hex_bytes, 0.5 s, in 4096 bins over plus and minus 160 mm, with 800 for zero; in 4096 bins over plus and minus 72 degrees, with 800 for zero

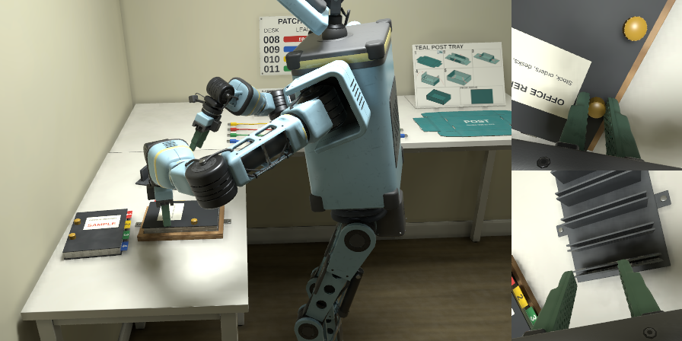R -218 707 1682, -44 90 -5, 32 21 93, 45. L -274 790 1336, 0 100 0, 20 0 -98, 17. Base. Camera 1692, -1 43 90, 100 2 0

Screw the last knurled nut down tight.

8008008008008008009748057FA8007FE802DA5FFF800800800
